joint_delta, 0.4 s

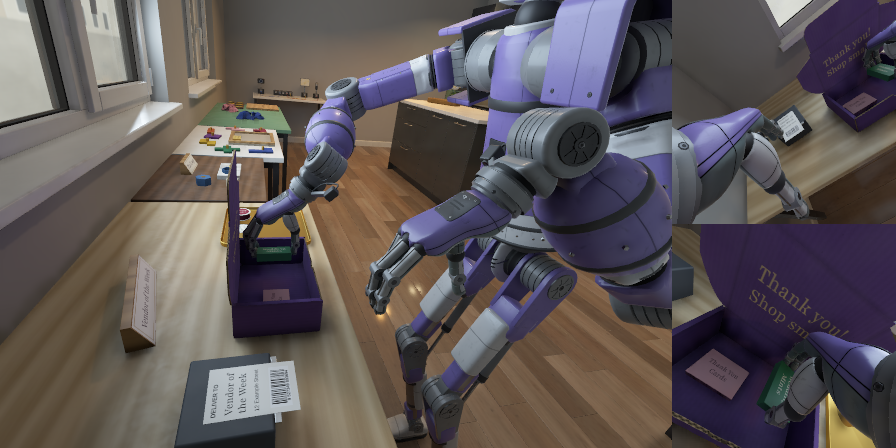R joints 83 28 -102 96 26 -66 90, 499 -43 88, 0 0 -100, 100 1 0, 70, tips 16 5 125, 21 89 125, 4 90 125, -12 86 122. L joints 5 27 20 144 33 -97 11, 338 290 221, 0 0 -100, -100 0 0, 96, tips 15 12 123, 21 -106 124, 4 -106 125, -13 -107 122. Torso joints 497. Camera 535 592 461, -23 -87 -43, -97 21 10

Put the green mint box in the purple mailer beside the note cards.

R445465478405447564524485t500515500i500491500m500496499r500499500
